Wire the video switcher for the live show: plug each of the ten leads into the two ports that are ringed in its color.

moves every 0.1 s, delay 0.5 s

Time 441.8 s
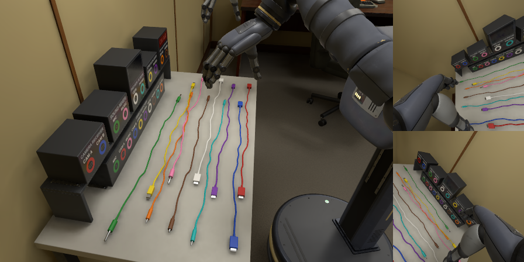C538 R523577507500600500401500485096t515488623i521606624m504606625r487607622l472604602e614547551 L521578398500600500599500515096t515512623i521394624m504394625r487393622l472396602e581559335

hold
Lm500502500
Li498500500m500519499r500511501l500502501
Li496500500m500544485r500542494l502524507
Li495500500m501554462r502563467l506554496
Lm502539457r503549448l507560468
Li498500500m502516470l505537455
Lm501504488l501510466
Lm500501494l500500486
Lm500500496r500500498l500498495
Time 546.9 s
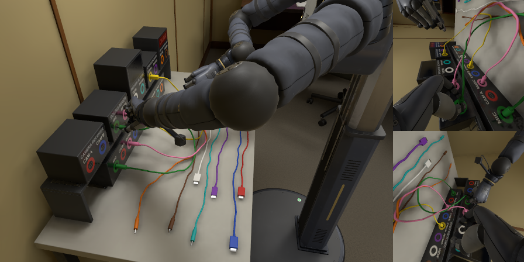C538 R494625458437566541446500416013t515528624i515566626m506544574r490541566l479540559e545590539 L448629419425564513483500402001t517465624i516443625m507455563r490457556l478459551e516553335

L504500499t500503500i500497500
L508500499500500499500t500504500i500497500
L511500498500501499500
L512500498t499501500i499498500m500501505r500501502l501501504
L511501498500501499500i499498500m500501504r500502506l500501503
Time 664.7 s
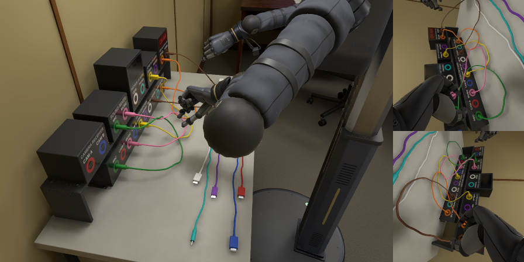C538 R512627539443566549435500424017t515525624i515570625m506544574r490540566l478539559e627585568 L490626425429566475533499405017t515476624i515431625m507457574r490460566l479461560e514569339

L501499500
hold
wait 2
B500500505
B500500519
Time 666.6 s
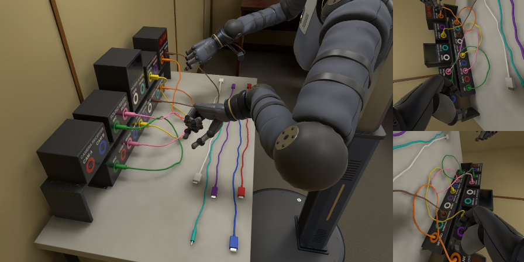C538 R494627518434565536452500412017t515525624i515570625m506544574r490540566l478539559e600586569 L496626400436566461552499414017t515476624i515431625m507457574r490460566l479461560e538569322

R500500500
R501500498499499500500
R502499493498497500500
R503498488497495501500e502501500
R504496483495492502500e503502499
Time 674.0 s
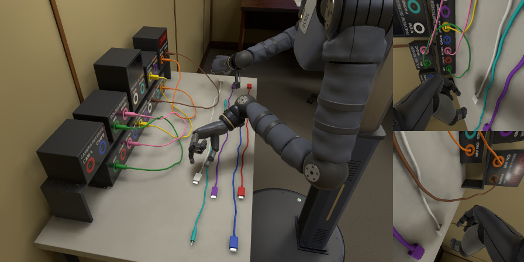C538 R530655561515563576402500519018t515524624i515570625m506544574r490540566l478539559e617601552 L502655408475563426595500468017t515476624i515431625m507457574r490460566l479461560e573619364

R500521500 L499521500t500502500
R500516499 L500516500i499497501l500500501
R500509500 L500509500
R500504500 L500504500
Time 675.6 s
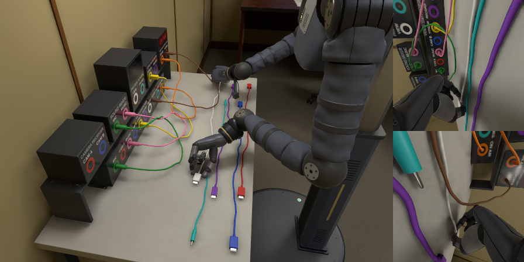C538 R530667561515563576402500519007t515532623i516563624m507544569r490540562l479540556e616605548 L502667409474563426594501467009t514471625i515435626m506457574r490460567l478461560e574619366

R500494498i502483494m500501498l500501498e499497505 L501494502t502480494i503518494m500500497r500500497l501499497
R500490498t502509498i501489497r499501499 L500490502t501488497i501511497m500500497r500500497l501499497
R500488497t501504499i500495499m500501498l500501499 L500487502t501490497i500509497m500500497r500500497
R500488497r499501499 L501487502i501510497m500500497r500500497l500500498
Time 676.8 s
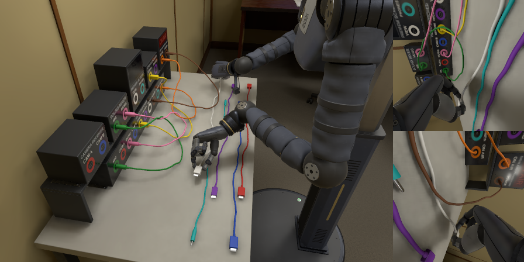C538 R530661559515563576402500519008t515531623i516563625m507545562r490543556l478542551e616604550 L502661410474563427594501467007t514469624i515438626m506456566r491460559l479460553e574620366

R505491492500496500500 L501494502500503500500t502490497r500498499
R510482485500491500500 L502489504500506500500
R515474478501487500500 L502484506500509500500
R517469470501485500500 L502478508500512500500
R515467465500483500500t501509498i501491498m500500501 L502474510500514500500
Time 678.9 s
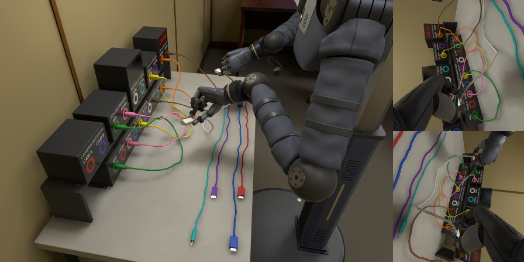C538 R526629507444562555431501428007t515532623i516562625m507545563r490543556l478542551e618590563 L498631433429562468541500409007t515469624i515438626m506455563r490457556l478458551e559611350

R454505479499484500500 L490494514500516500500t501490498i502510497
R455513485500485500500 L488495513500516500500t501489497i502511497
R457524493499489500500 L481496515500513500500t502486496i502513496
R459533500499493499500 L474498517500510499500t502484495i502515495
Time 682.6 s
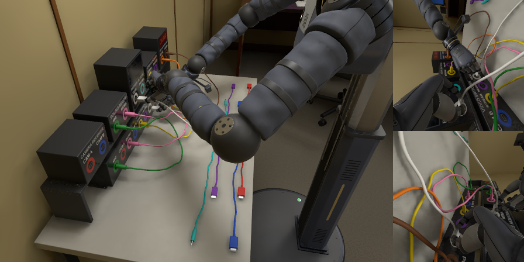C538 R464657488428569509484496401008t515531624i515563625m507545563r490543556l478542551e555587553 L458628459427566519480507402008t515469624i516438626m506454562r490457556l478458551e519588355

R497501503t501520493i503481493 L497501499t502480494i503519493
R496500500 L497501501t502479493i503521492
hold
hold
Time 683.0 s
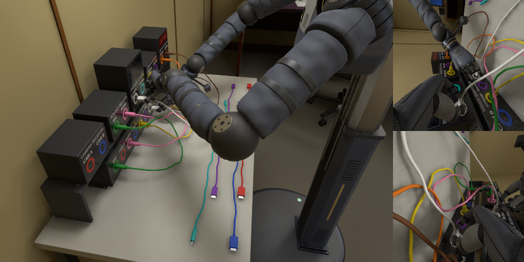C538 R464657489428569510486499401007t516531624i516562625m507545563r490543556l478542551e553585553 L458628459427566519479505402007t515469624i515438626m506454562r490457556l478458551e517586355

hold
hold
hold
hold
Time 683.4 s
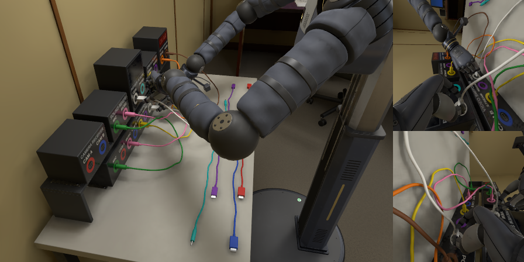C538 R463657489428569508486498401007t515532623i516562625m507545563r490543556l478542551e553584553 L458628459427566520478505403007t516468624i515438626m506454562r490457556l478458551e517586354

hold
hold
hold
hold
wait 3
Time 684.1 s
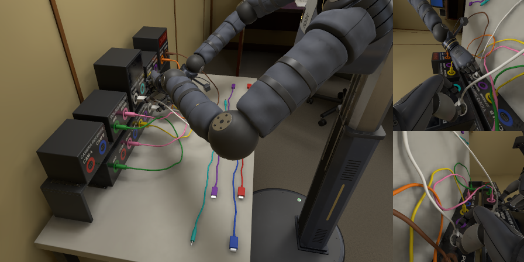C538 R463657489428569508486498401007t515532623i516562625m507545563r490543556l478542551e553584553 L458628459427566520478505403007t516468624i515438626m506454562r490457556l478458551e517586355

hold
Rt503519493 Lt501479493
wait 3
R497501501
hold
hold
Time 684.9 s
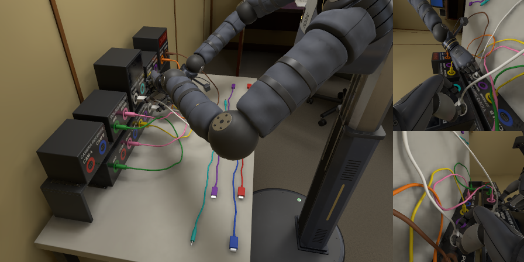C538 R463657489428569508486498401007t515532623i516562625m507545563r490543556l478542551e553584553 L458628459427566520478505403007t516468624i515438626m506454562r490457556l478458551e517586355

hold
hold
Lt500479493
hold
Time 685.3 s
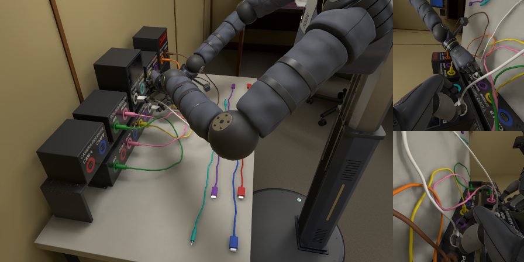C538 R463657489428569508486498401007t515532623i516562625m507545563r490543556l478542551e552584553 L458628459427566520478505403007t516468624i515438626m506454562r490457556l478458551e517586355

hold
hold
hold
hold
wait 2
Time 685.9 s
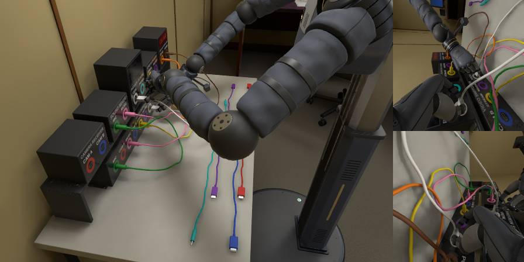C538 R463657489428569508486498401007t515532623i516562625m507545563r490543556l478542551e552584553 L458628459427566520478505403007t515468624i515438626m506454562r490457556l478458551e517586355

hold
hold
hold
hold
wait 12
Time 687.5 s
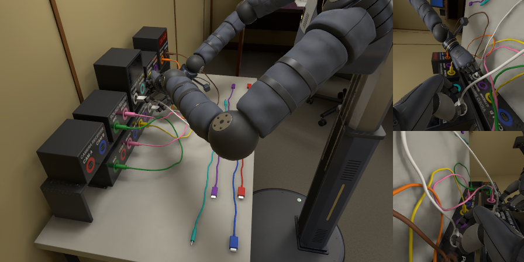C538 R463657489428569508487498401007t515532623i516562625m507545563r490543556l478542551e552584553 L458628459427566520478505403007t515468624i515438626m506454562r490457556l478458551e517586355

L497501500499499500500
R497501502499500500500t505528489i504473488 L497501501498499500500t501470487i506530486m500501501
R497501502498498500500t505531486i505470485 L496501500497502501500t502467485i506533484
R496501504499497500500t505532486i505469485 L495501499497504501500t503466484i507534483
Rt505533485 L495501500497502501500
R495501501501502500500 L495501502498499501500
R494502499502504500500 L494500504499496500500
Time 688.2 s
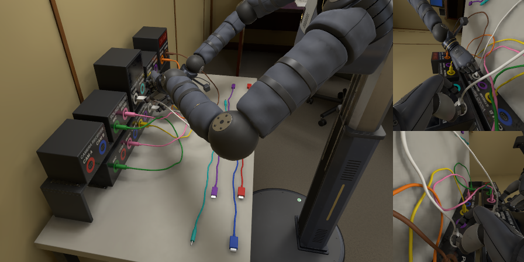C538 R463657488428569508487498401007t515532623i516562625m507545563r490543556l478542551e552584553 L458628459427566519479504402006t515468624i515438626m506454562r490457556l478458551e517586355

R495502499501504500500 L494500504499496500500
R496501500501500500500 L494501502499500501500
R496501503501496500500t501532485 L493501498500504501500
R496501505500494500500 L493501496500506500500
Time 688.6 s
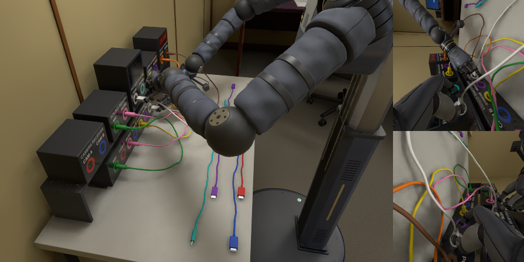C538 R463657489428569505489496401006t516532624i516561625m507545563r490543556l478542551e550581553 L458629459427566518476500403005t515467624i516438626m506455563r490457556l478458551e515584355

R497501507500494500500 L493501496500506500500
R496501503500499500500 L493501499500501500500
R495501499500504500500t500531486i506468484 L494500502500496500500
R495502497500506500500 L494501504500494500500
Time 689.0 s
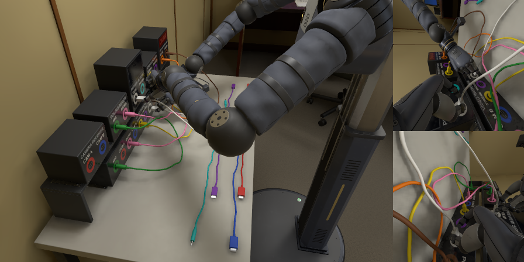C538 R462657488428569508487498401006t519532624i516562625m507545563r490543556l478542551e551584552 L457629460427566516478499403005t516467624i515438626m506455563r490457556l478458551e516586357

R495501498500505500500 L494501504500495501500
R496501500500501500500 L494501501500498501500
R496501503500498500500 L493500499500502500500
R496501504500498500500
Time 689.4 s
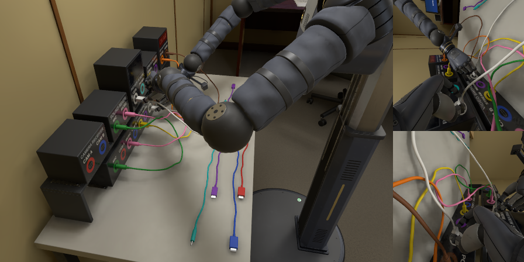C538 R462657489427569504492498400006t518533623i516562625m507545563r490543556l478542551e547578553 L457629459428566520473499404005t515467624i515438626m506455563r490457556l478458551e514581355

Rt499531486 L493501499
Lt501467485i507535482
hold
hold
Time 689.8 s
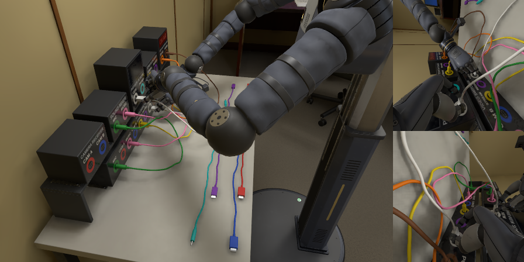C538 R462657489428569507488498401006t519533623i516562625m507545563r490543556l478542551e550583552 L457629460427566517478499403005t516467624i515438626m506455563r490457556l478458551e515585357

hold
hold
hold
Rt499531486
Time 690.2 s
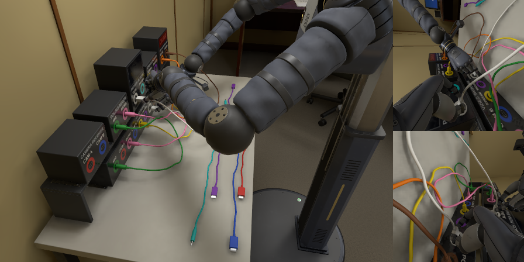C538 R462657489428569506489497401006t518533623i516562625m507545563r490543556l478542551e549581553 L457629459427566518476499403005t516467624i516438626m506455563r490457556l478458551e515584356

hold
hold
hold
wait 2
L493501500500501500500
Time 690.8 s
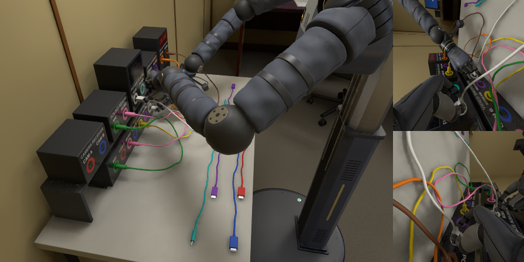C538 R462657489428569506489498401006t517533623i516562625m507545563r490543556l478542551e549581553 L457629459427566518476499403005t516467624i516438626m506455563r490457556l478458551e515583356

R495501500 L493501498499503500500
R495500500498500500500 L493501497499505501500
R494500500497501501500 L493501500500501501500
R494501499497502501500t499531486i506467483 L494501503500496500500
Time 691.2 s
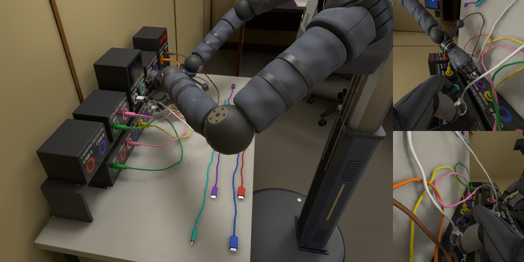C538 R462657490428569507489498401006t517533623i516562625m507545563r490543556l478542551e549581553 L457629459427566518476499403005t516467624i516438626m506455563r490457556l478458551e515583356

R494501498500501500500 L495501505500493500500
R494500498504500499500 L495501505500494500500
R494499499506499499500 L494501502500499500500
R494499500506498499500e496498498 L494500498500504501500
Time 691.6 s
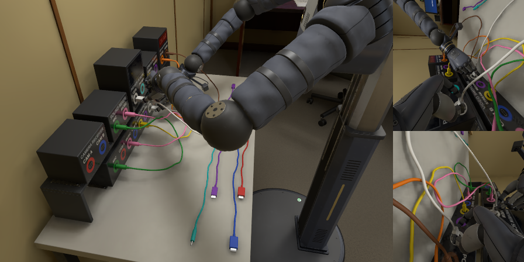C538 R462657490428569506488496401006t517533623i516562625m507545563r490543556l478542551e549581553 L457629459428566520471499404005t515467624i516438626m506455563r490457556l478458551e513581355

R494500501501498500500e494494499 L493501496500506501500
R494501501496498501500t498531486 L493501496500506500500
R494501501494499502500 L494501499500501500500
R494501500495501501500 L495501503500496500500
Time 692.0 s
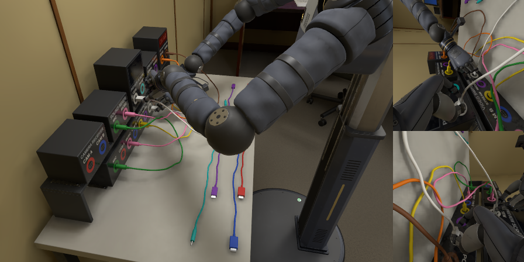C538 R462658489428569508487497401006t517533623i516562625m507545563r490543556l478542551e550582552 L457629460427567515479499402005t515467624i516438626m506455563r490457556l478458551e515585357

R495501498501502500500 L495501504500494500500
R495500497505501500500 L495501504500495500500
L495501502500499500500
R496500500499499500500 L494501499500502501500
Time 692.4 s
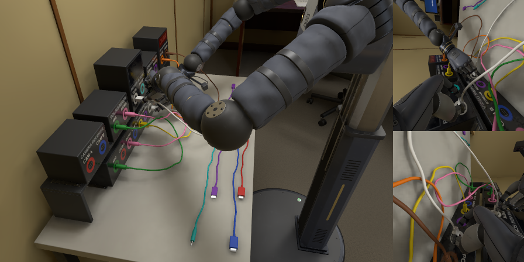C538 R462657490428569506489498401006t517533623i516562625m507545563r490543556l478542551e548580553 L456628459428566520472499404005t515467624i516438626m506455563r490457556l478458551e513581355

L494501498500502501500
L494501499500501500500
hold
Lt500467485
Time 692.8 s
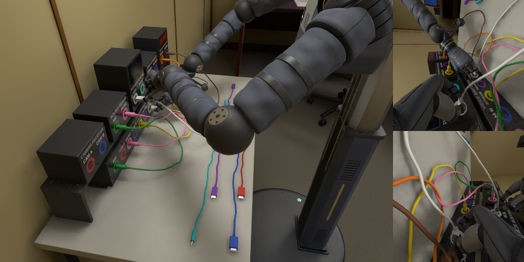C538 R461658489428569509488500401006t514532623i516561625m507545563r490543556l478542551e550582552 L457629460427567515478499402005t515468624i516438626m506455563r490457556l478458551e515585357

hold
hold
R495500500499500501500
R495500500499501501500
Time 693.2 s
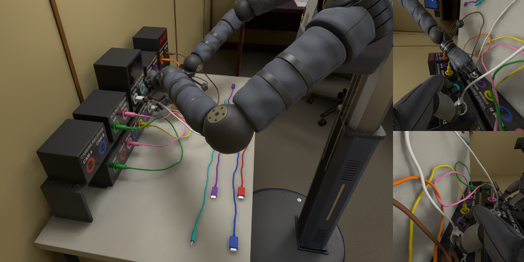C538 R461657490428569507488498401006t514532623i516562625m507545563r490543556l478542551e549581552 L456629459427566517476499403005t515467624i516438626m506455563r490457556l478458551e514583356

R494500499498502501500
R494500499498504500500
R493500498500504500500
R493500498503502500500
R493499500504498500500
R493499502504496500500t503532486i506468484
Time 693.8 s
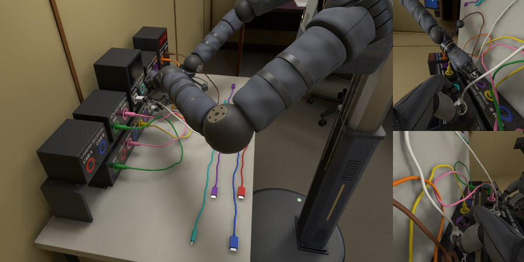C538 R461657490428569507487497401006t514532623i516562625m507545563r490543556l478542551e550582552 L456629459427566518476499403005t515467624i516438626m506455563r490457556l478458551e514583356

R493500503501494500500
R493501505498495501500
R492501503496499501500
R492501500497503501500
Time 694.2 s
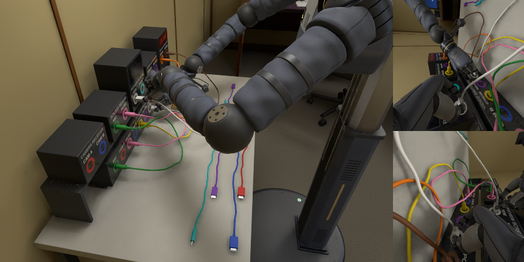C538 R461657489429569511483497402006t514532623i516561625m507545563r490543556l478542551e553587551 L456629459427566517476499403005t515467624i516438626m506455563r490457556l478458551e514583356

R492500498500505500500
R492500499504504500500
R492500500503501500500
R492500503500498501500
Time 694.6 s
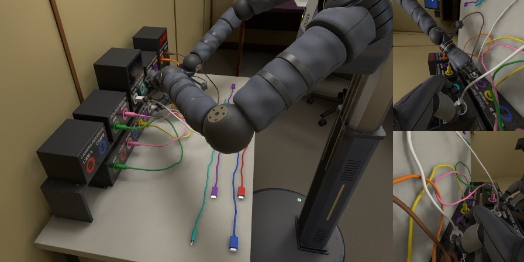C538 R461657490428569506490499401006t515532624i516561625m507545563r490543556l478542551e547579552 L456629459427566518476499403005t515467624i516438626m506455563r490457556l478458551e514583356

hold
hold
hold
R493499501498497500500
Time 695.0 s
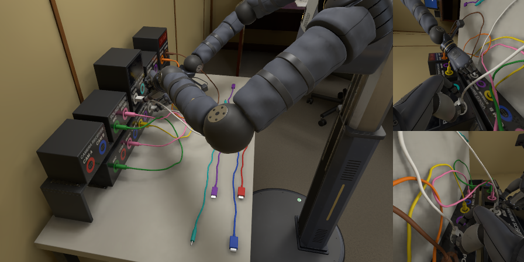C538 R461658489429569510485499401006t515532624i516561625m507545563r490543556l478542551e551585551 L456629459427566517476499403005t515467624i516438626m506455563r490457556l478458551e514583356

R492499504498495500500
R491499503498499501500
R491499499499504501500
R491499495499507501500t504532486i506469485e522534494
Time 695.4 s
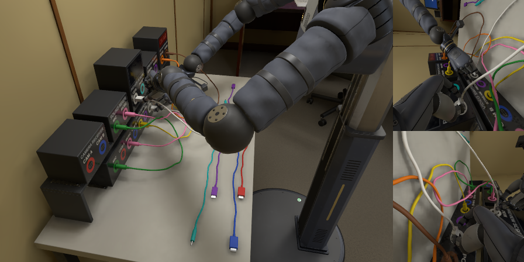C538 R461658490428569508487498401006t515532624i516561625m507545563r490543556l478542551e550583552 L456629459427566518476499403005t515467624i516438626m506455563r490457556l478458551e514583356

R490499497499506501500e523535491
R491500498499501501500e502507496
R492500502500496501500
R492500503500494501500
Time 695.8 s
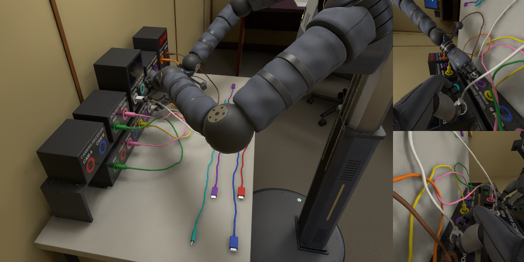C538 R461657490428569504490496401006t515532624i516561625m507545563r490543556l478542551e546577552 L456629459427566518476499403005t515467624i516438626m506455563r490457556l478458551e514583356

R492500507500495501500e464455497
R490500504500500501500
R490500500500504500500t500531486
R494501493499504499500t501532486e529543495
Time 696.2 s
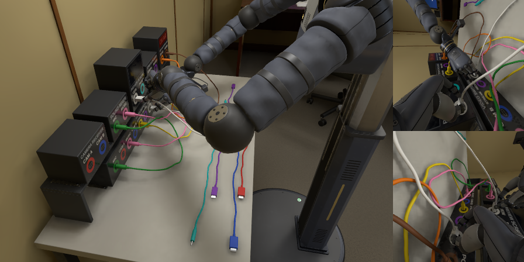C538 R461657489428569508484495401006t517532624i516561624m507545563r490543556l478542551e553588551 L456628459427566517476499403005t515467624i516438626m506455563r490457556l478458551e514583356

R495499498500505500500e533545491
R496500503500502501500e517522495
R496501505500498501500e498495502
R495501506e492488504
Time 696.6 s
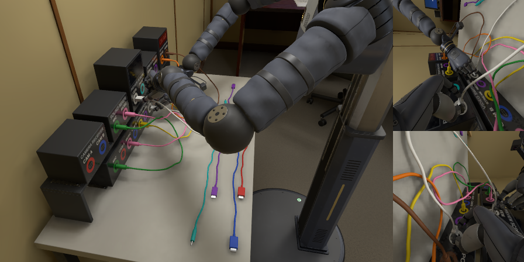C538 R460657490427568504490495401006t518533623i515562625m507545563r490543556l478542551e544576552 L456629459427566518476499403005t515467624i516438626m506455563r490457556l478458551e514583356

hold
hold
hold
hold
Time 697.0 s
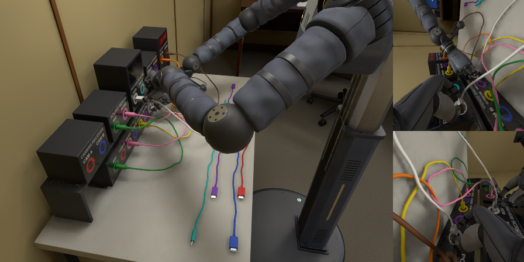C538 R459657489428569508484495401006t519533624i515562625m507545563r490543556l478542551e555591550 L456629459427566518476499403005t515467624i516438626m506455563r490457556l478458551e514583356

hold
hold
hold
hold
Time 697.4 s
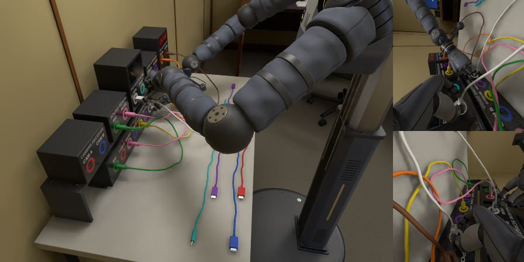C538 R459657490428569506487495401006t518533624i515562625m507545563r490543556l478542551e553588551 L456629459427566518476499403005t515467624i516438626m506455563r490457556l478458551e514583356

hold
R496500503501500500500
R495500504501499500500t502533484i507466482
R495500505502499500500
R494501503502500499500
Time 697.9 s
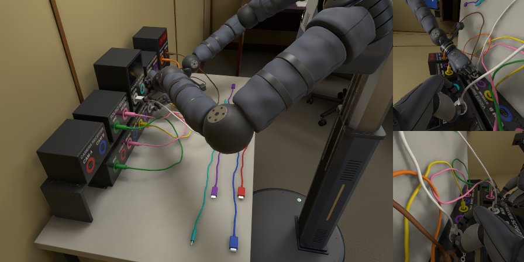C538 R459657490428569506487495401006t518533624i515562625m507545563r490543556l478542551e553588551 L456629459427566518476499403005t515467624i516438626m506455563r490457556l478458551e514583356

R493501501502502499500e494496498
R493500499501503500500e499504496
R493500498501503500500e504510494
R494501500500501500500
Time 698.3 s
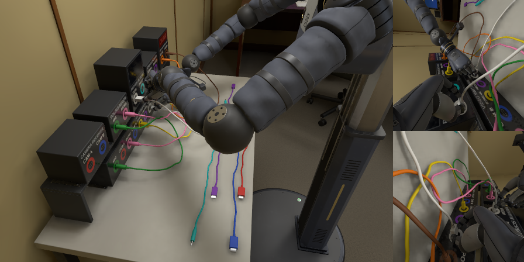C538 R459657490428569506488496401006t518533624i515562625m507545563r490543556l478542551e553587551 L456629459427566518476499403005t515467624i516438626m506455563r490457556l478458551e514583356

R494500504500498500500
R494500507500497500500e487482505
R494500507500497500500e493489503
R494500502500499499500e502505498
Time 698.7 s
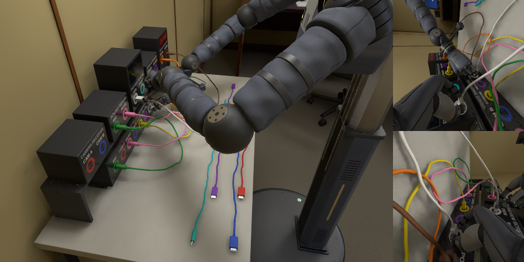C538 R459657490428569509486498401006t519533624i516562625m507545563r490543556l478542551e553588550 L456629459427566518476499403005t515467624i516438626m506455563r490457556l478458551e514583356

R493499501501503500500e512519494
R493500500501505500500e513522491
R492500499500504499500e507515492
R492500501500501499500e498501497
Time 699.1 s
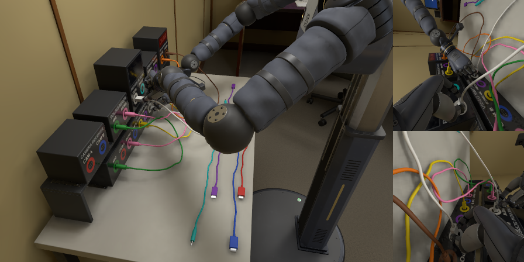C538 R459657490428569507488498401005t519534623i516563625m507545563r490543556l478542551e551585551 L456629459427566518476499403005t515467624i516438626m506455563r490457556l478458551e514583356

R493500504500498500500
R493500507500497500500
R493500507500498500500
R493500505t499532485i507465482e499500500
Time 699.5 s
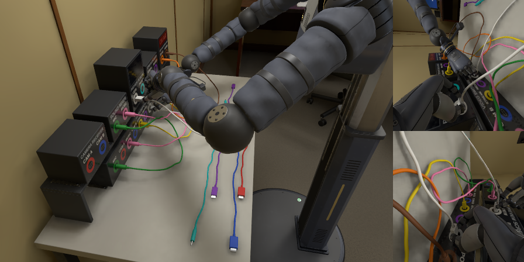C538 R459657490428569510485499401005t519534623i516562625m507545563r490543556l478542551e555590549 L456629459427566518476499403005t515467624i516438626m506455563r490457556l478458551e514583356

R493500502501502499500e500504497
hold
hold
R492500503500501500500
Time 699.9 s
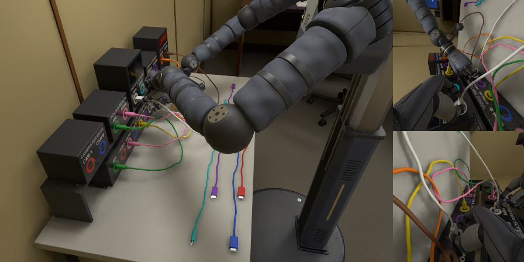C538 R459657490428569507488498401005t519534623i515563625m507545563r490543556l478542551e553589550 L456629459427566518476499403005t515467624i516438626m506455563r490457556l478458551e514583356

hold
hold
R492499503500500500500t501537481i508460477
R491499504501499500500t502540477i510457473
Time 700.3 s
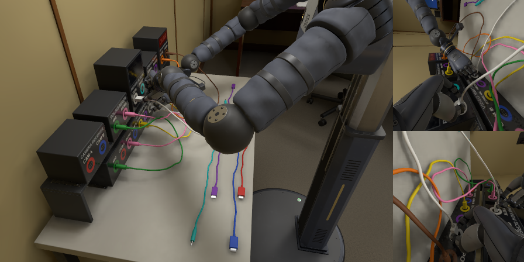C538 R459657490428569509487499401005t519534623i515563625m507545563r490543556l478542551e554590550 L456629459427566518476499403005t515467624i516438626m506455563r490457556l478458551e514583356

R491499505502497499500t502541476i510456472
R491498506502496499500e491489501
R490498504501499500500t501539478e491491500
R490499501500502500500t501536479i511452470
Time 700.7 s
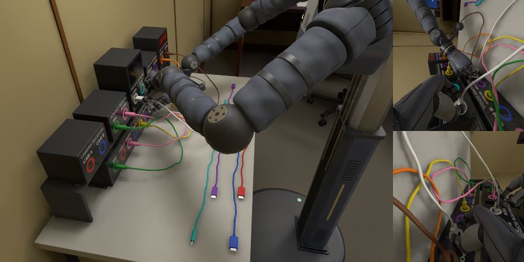C538 R459657490428569509487499401005t519534623i515563625m507545563r490543556l478542551e554590549 L456629459427566518476499403005t515467624i516438626m506455563r490457556l478458551e514583356

R490499499500504499500t500533481i511450469
R490498497500504499500
R491498498500501499500t501536478i510452473
R491499503500498499500
